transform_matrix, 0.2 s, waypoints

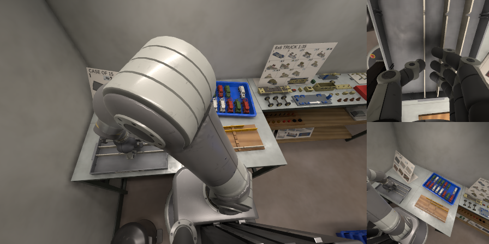R 306 385 81, 10 0 -99, 99 -4 10, 9, tips 0 -17 176, 30 15 179, 0 15 178, -30 16 178. Base. Head -5 57. Camera 9 151 770, 54 -4 -84, -8 -100 0
matrix: 0.042 0.994 0.100 0.306 0.999 -0.043 0.005 0.385 0.009 0.100 -0.995 0.081; gripper: 0.009; thumb: 0.000 -0.017 0.176; index: 0.030 0.015 0.179; middle: 0.000 0.015 0.178; ring: -0.030 0.016 0.178
base: 0.000 0.000 0.000
head: -0.081 1.001

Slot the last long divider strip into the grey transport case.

matrix: 0.259 0.961 0.100 0.311 0.966 -0.257 -0.028 0.334 -0.001 0.104 -0.995 0.086; middle: 0.000 0.014 0.178; ring: -0.030 0.014 0.178
